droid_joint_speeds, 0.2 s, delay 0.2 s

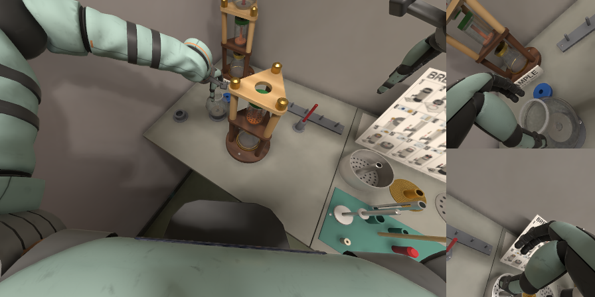R joints 149 91 -120 132 -132 114 -108, 410 -312 1111, 0 0 -100, 65 -76 0, 45, tips 12 11 104, 20 68 105, 6 68 105. L joints 108 46 -106 99 75 -54 94, 571 63 915, 0 0 -100, -97 25 0, 63, tips 13 -2 104, 20 -77 106, 5 -77 105. Torso joints 221. Base. Head 4 55. Camera 140 4 1322, 43 4 -90, 7 -100 -1

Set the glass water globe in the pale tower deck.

[0.03, 0.01, 0.00, 0.00, 0.00, 0.03, -0.03, 0.44, 0.000, 0.000, 0.000, 0.000, 0.000, 0.000, 0.000, 0.000, 0.000, 0.02, -0.03, -0.08, -0.01, -0.06, 0.07, 0.05, 0.22, 0.000, 0.000, 0.000, 0.000, 0.000, 0.000, 0.000, 0.000, 0.000, -0.007, 0.000, 0.000, 0.00, 0.00, 0.00]
